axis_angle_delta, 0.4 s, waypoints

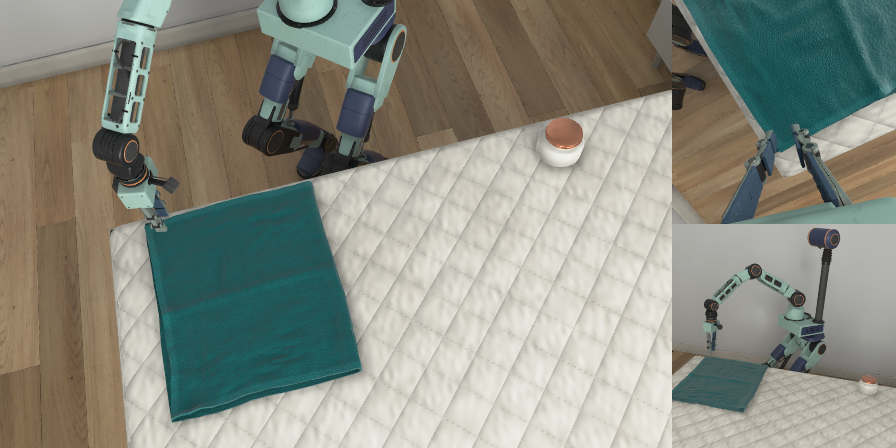R 633 -38 718, 0 0 -100, 84 54 1, 28. Camera 1014 790 2039, -37 -31 -88, -52 85 -8

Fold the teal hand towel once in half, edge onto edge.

position: 2.9 -1.7 -6.0; rotation: 0.00 0.05 1.00 4.4
